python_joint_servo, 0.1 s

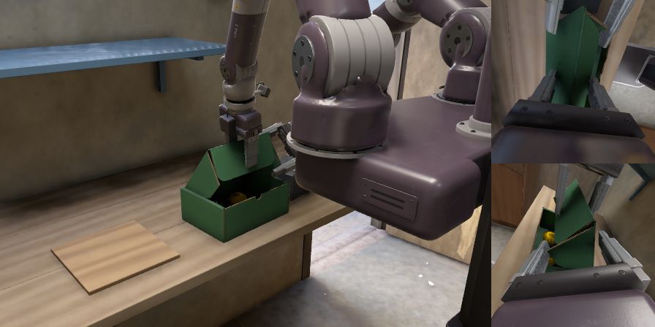R joints 15 60 51 49 -99 -78 161, 484 -78 144, 17 96 -24, 79 1 61, 92. L joints -21 29 45 75 20 18 92, 480 4 166, 17 -18 -97, -99 -1 -17, 60. Torso joints 830. Base. Camera -308 658 538, 71 -60 -36, -64 -76 0
right.servo_j([0.258, 1.051, 0.897, 0.847, -1.729, -1.370, 2.814])
right.gripper.move(0.092)
left.servo_j([-0.363, 0.514, 0.793, 1.307, 0.347, 0.318, 1.614])
left.gripper.move(0.060)
torso.move(0.830)
base.move(0.000, 0.000, 0.000)

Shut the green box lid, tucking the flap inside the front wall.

right.servo_j([0.273, 1.046, 0.900, 0.853, -1.738, -1.372, 2.812])
left.servo_j([-0.362, 0.519, 0.792, 1.301, 0.352, 0.327, 1.609])
left.gripper.move(0.059)
